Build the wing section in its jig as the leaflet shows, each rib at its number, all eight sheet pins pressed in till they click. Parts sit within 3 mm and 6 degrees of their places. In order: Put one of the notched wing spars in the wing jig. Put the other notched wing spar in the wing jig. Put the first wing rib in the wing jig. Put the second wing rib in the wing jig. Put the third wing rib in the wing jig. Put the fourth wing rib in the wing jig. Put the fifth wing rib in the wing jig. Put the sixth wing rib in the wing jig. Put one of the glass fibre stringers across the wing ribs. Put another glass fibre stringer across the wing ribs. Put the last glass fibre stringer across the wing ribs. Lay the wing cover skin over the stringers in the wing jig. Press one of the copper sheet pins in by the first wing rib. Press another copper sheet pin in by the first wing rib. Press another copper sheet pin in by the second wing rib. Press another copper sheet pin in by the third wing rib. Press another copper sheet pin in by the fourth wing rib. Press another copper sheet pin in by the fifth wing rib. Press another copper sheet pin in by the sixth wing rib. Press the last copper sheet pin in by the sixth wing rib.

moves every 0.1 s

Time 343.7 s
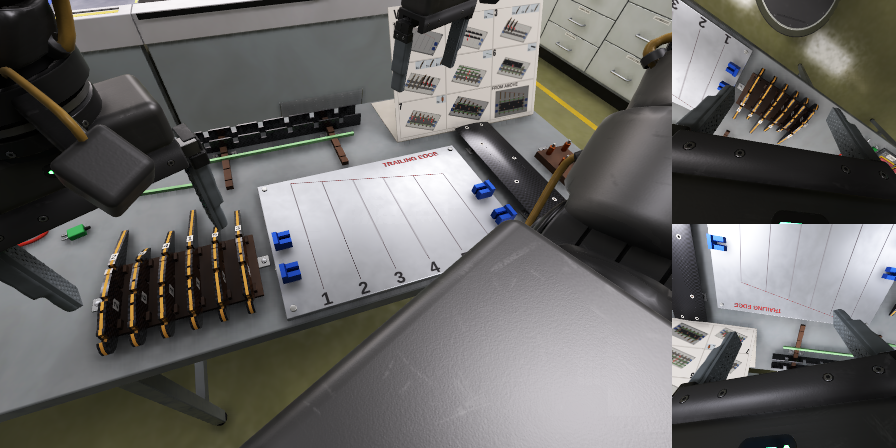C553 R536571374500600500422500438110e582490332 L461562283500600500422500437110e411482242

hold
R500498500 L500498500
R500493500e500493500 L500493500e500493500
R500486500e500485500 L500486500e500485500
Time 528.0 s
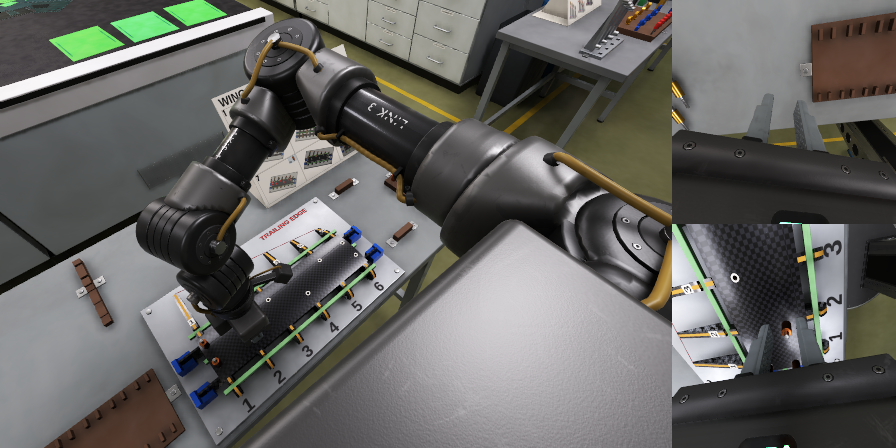C553 R461651301500600501567500426028e487556346 L361643221500600500593500537026e354554165

R527492538
R534501547499500500500
R535503550e555496530
R534503549
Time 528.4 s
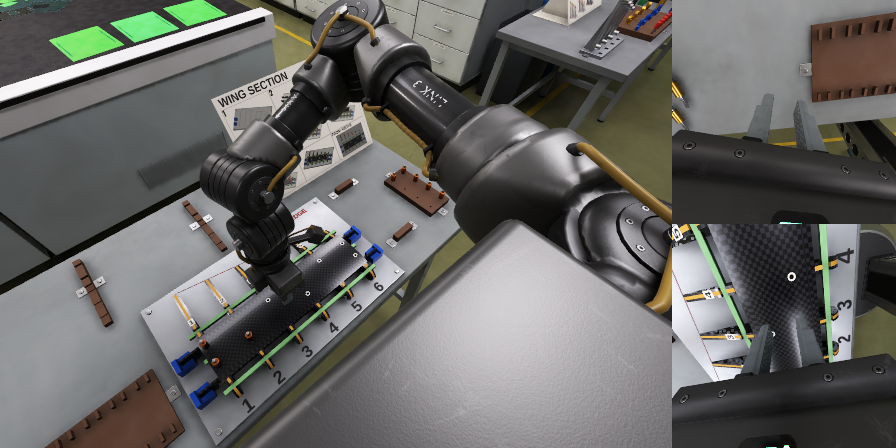C553 R474652320500600500567500426028e507554358 L361644221500600500593500537026e354555165

R533502548
R533502547
R534502548
R534502548
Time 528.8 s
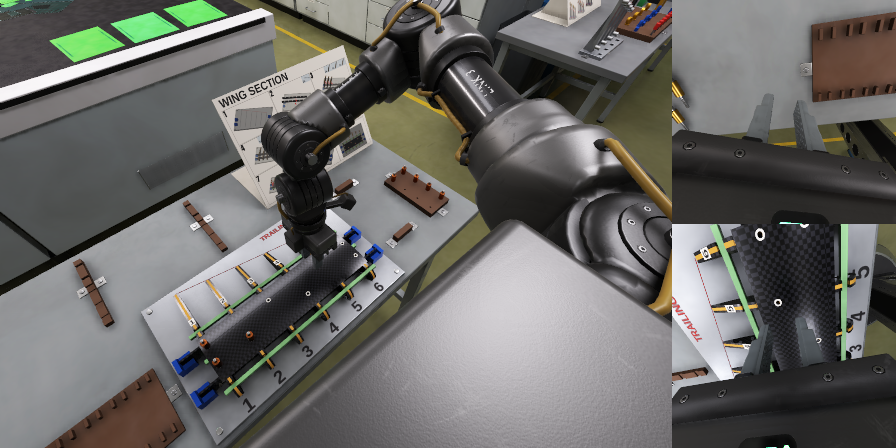C553 R489653340500600500567500426028e532554366 L361644221500600500593500537026e354554165

R534502548e551496505
R533502547e546494502
R533502547
R533502548
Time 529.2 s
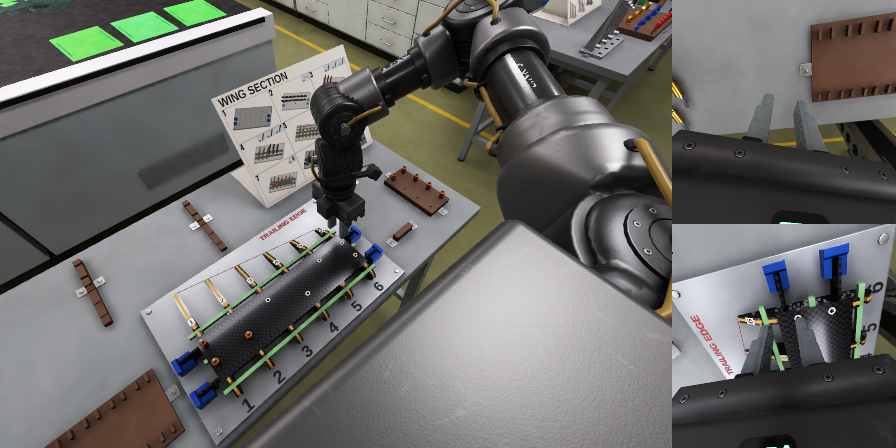C553 R503653360500600500567500426028e552551367 L361643221500600500593500537026e354554165

R534502549
R534502548
R533502547
R533502548
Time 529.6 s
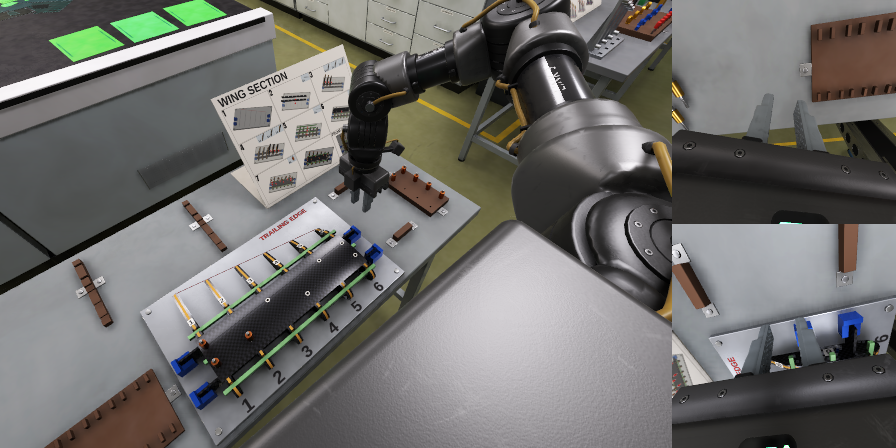C553 R517654380500600499567500426028e566552365 L361643221500600500593500537026e354554165

R533502548
R534502548
R534502548501500500500
R533503547
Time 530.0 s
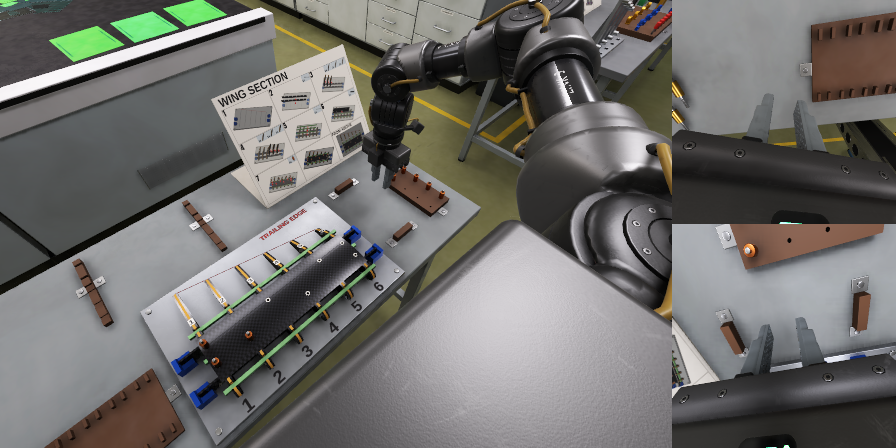C553 R531655400500600499567500426028e570554364 L361643221500600500593500537026e354554165

R531503546
R524501536e492510502
R515500522e495510502
R509501513e495506501
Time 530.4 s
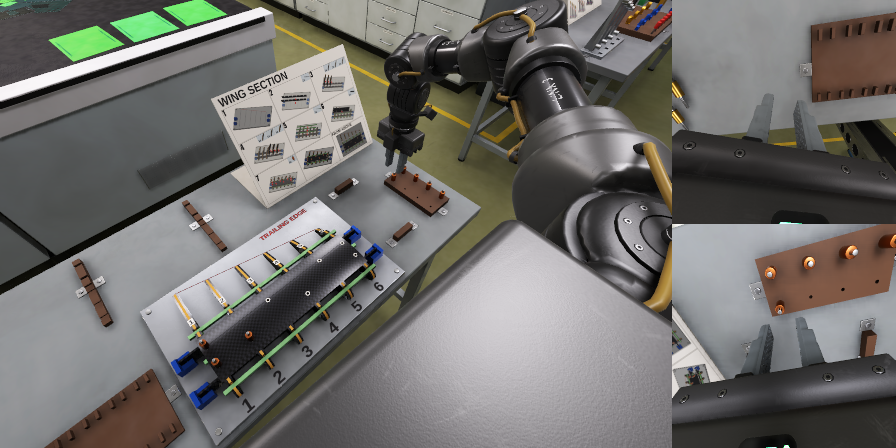C553 R541655413500600500567500426028e568557365 L361643221500600500593500537026e354554165

R506500508
R503500505
R501500502
hold
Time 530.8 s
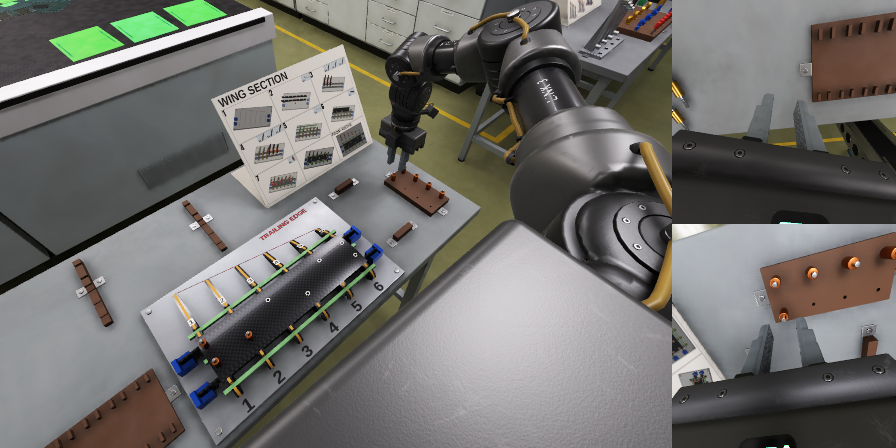C553 R542656415500600500567500426028e566558365 L361643221500600500593500537026e354554165

hold
R500511499
R500521499
R500524500
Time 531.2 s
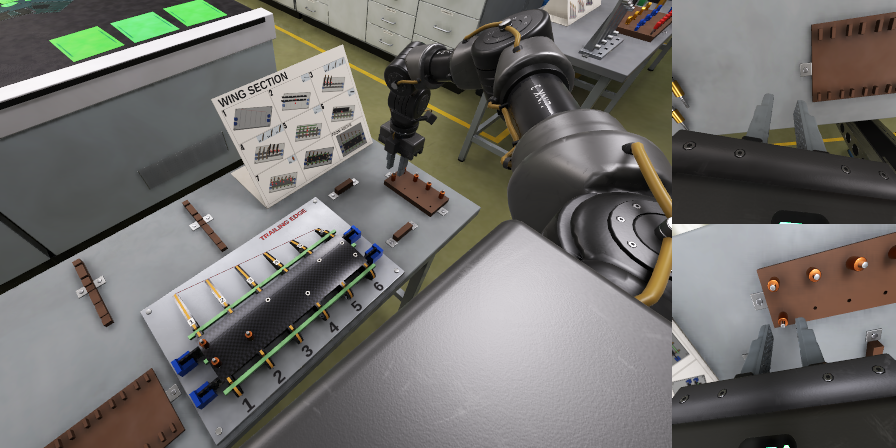C553 R542661414500600500567500426028e565561365 L361643221500600500593500537026e354554165

R499520501
R500517500
R500514500
R500508500
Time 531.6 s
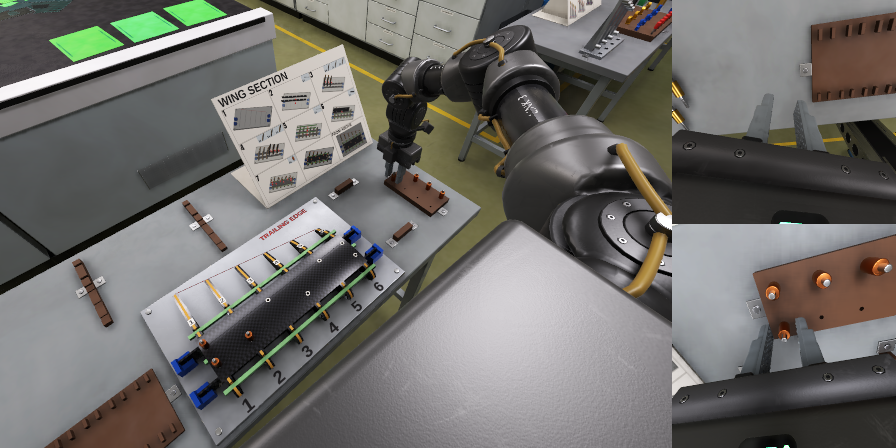C553 R542668415500600500567500426028e563566365 L361643221500600500593500537026e354554165

hold
hold
R500500500500500500472
hold
hold
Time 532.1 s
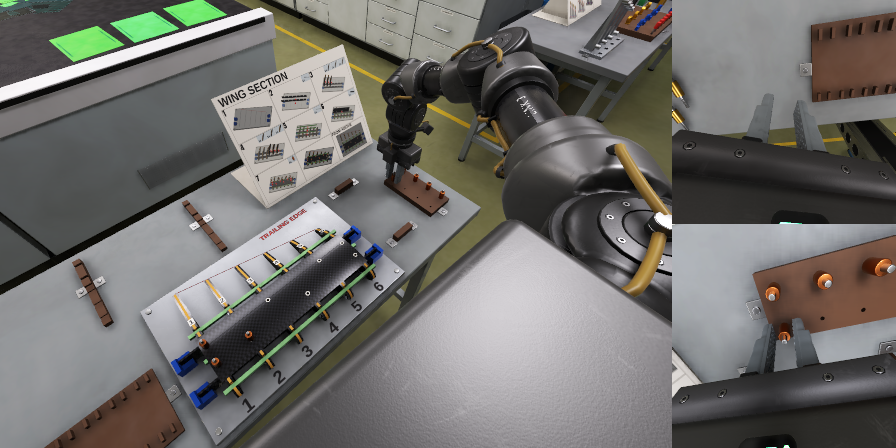C553 R542668415500600500567500426014e562566365 L361643221500600500593500537026e354554165

hold
hold
hold
R500482500
R499464498
